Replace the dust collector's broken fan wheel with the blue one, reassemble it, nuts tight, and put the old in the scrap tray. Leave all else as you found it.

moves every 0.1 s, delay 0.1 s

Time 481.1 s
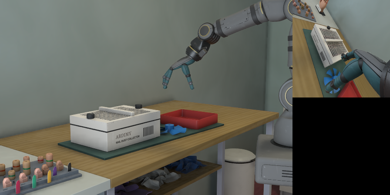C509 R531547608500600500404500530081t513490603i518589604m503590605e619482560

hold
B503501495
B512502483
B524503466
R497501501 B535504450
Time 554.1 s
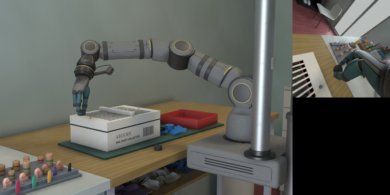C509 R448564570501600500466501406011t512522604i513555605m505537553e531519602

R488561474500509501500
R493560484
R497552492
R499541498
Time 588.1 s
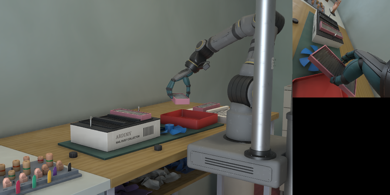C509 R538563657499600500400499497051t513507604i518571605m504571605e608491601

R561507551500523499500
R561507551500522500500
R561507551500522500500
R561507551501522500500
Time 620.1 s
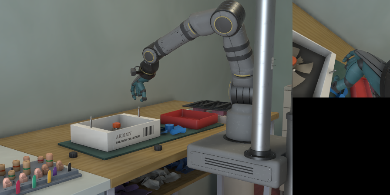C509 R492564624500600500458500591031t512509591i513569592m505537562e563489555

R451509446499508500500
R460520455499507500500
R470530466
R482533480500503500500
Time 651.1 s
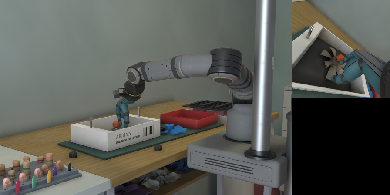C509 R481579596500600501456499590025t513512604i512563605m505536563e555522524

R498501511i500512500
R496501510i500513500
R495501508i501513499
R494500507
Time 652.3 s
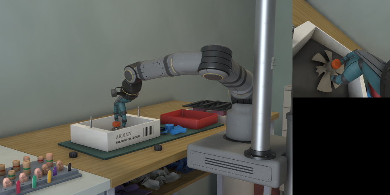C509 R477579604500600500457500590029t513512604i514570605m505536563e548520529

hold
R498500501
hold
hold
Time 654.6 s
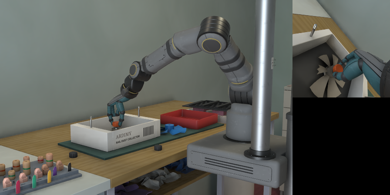C509 R474579605501600499416501555012t514521604i513556606m506537558e551499547

R500496500501441502500
R500496501500441502500t499513497m500500498e486501536
R500497501500441502500e474513521
R500497501499441501500e465522513
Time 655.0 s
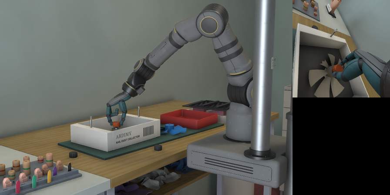C509 R474579605501600500400501498012t514521604i512556605m506537555e553491568

R501499501499441501500m500501498
R501500501499442500500e459532513
R501500502499442500500e459537513
R501500501500442500500e461540512
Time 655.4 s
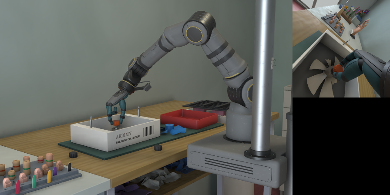C509 R474578605500600501419500441013t513521604i512555605m506537553e542497572

R501501501499442500500e464543513
R502501500499445500500
R502501500499459499500
R502500500
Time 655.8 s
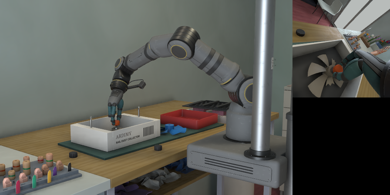C509 R474578605499600501467500406013t513521604i512555605m506538553e531509576

hold
Rt499510497i502489497
Rt499507498i501493498
Rm500500501
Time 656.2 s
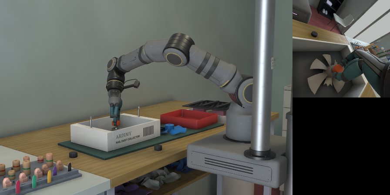C509 R474578605500600500487500401013t513521604i512555605m506538553e528513578

hold
Rm500500502
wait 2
R500495501
R501489501
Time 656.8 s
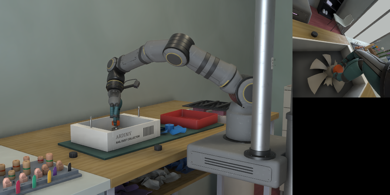C509 R474578605500600500487500401014t512520604i512556605m506538554e528513578

R501478500
R503471497500501500500
R508469487500504500500
R515474475500508500500
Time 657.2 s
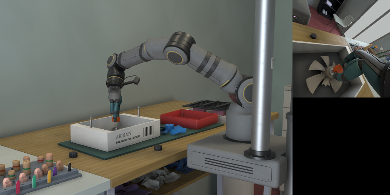C509 R474574605500600500487500401014t512520604i512556605m506538555e529512578

R524485458500512500500
R531496446500516500500t501509498i501491498
R537507438499519500500t502510498i502490498m500500499
R539514435499520500500t502512498i502488497
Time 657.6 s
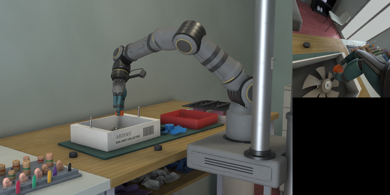C509 R479568595500600501477500403014t512520604i512556605m506538555e538502569

R540523435499520500500t501513497i502487496
R538531438499519499500t501514497i502486496m500500499
R534542446499517499500t501515496i502485495
R528550457500513499500
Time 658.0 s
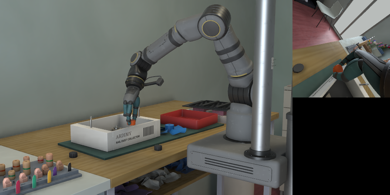C509 R490573575499600500457500410013t513521604i513555605m506538554e556491559

R519549471500509499500
R512544484t500514497
R506533493
R503524498500501500500t500512497i502488497
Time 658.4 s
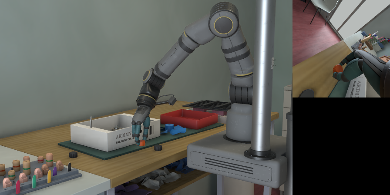C509 R497587563500600500446500416013t513521604i512555605m506538553e559491555

R501514500t500509498i501492498
Rt500508499i501494499
Ri501493498m500500501
hold
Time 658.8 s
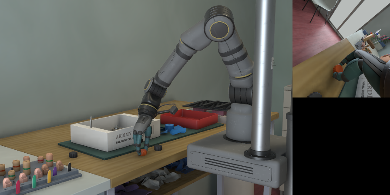C509 R498594563500600500446500416014t513520605i512555606m506538553e556493553

hold
R500500501500501500500t501505499i501494499
Rt500502500i500498500
Rt500499500i500501500
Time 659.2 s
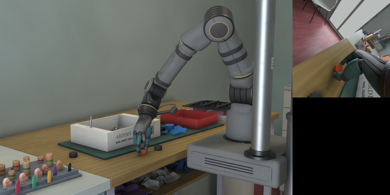C509 R498594563500600500446500416014t513520605i512556605m506537554e555493553

R500499501500500500500t500499500i500501500
R500499501500499500500t500498500i500502500
R500498501t500497500i500502500
R500492501t500495500i500506500m500500501
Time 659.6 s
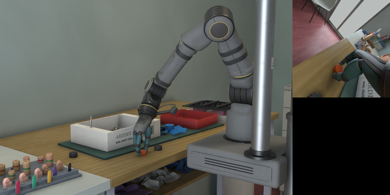C509 R498594563500600500445500416017t513518605i512558606m506538554e556493553

R500484502t500491499i500510499m500499504
R498470505500501500500t500487499i500514499m500499506
R494459511500502500500t500491500m500499506
R487452524500505500500t500495500
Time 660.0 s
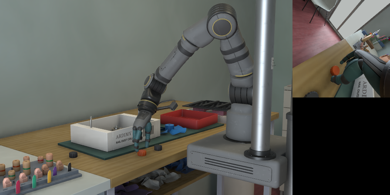C509 R497589563500600500445500416033t513508604i512570605m506536559e558491554

R479452538499507500500m499500503
R472459551500510500500
R467467560500511500500
R465474565500512500500
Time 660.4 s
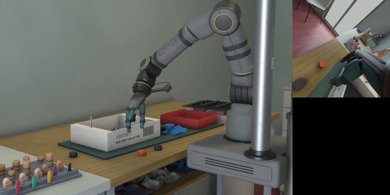C509 R491575574500600500439500420037t513505605i512574605m505536562e561489558

R463479567500512500500
R464486565500512500500
R467493561500511500500
R474507549500509500500
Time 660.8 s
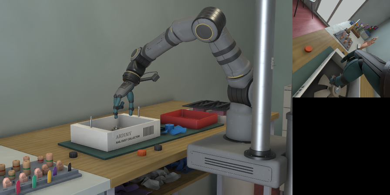C509 R480569593500600500430500429037t513505605i512574605m505536562e550494562

R481520535500507500500
R489527521
R495527510
R499519505
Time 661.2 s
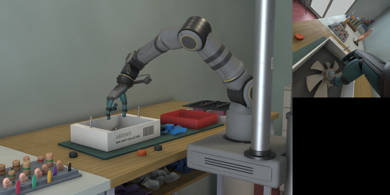C509 R474574604501600500425500434037t513505605i512574605m505536562e539501567

hold
hold
R500501501
hold
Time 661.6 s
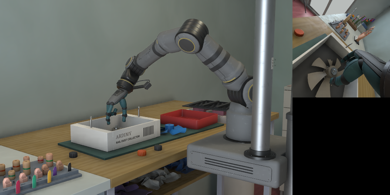C509 R474577605500600500425500434037t513505605i512574605m505536562e537502567

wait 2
R500505501t500505500i500493501
R500510501
R500516501
R501517501t500504500i500495500
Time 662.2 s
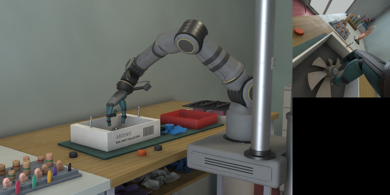C509 R474579605500600500425500434031t513509605i512568606m505536562e537503568

R501515501i500494500
R501512501t500504500i500494500
R500508500t500504500i500493500
Rt500504500i500493500
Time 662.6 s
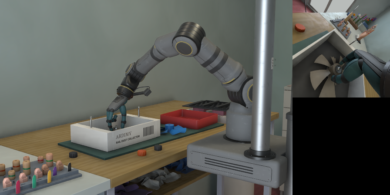C509 R474584605500600500425500434024t513513605i512562606m505536562e535505568

Rt500504500i500493500
Rt500501500i500498499
Rt500506499i501492498m500500499
Rt501512498i502486496m501500498
Rt501517497i503482495m501500497
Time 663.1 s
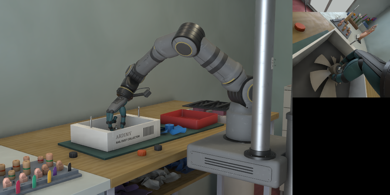C509 R474584605500600500425500434020t513515605i512559606m505536562e535505568

hold
Ri502482495m500500497
Rt501516496
R501499501t502516496m500500497
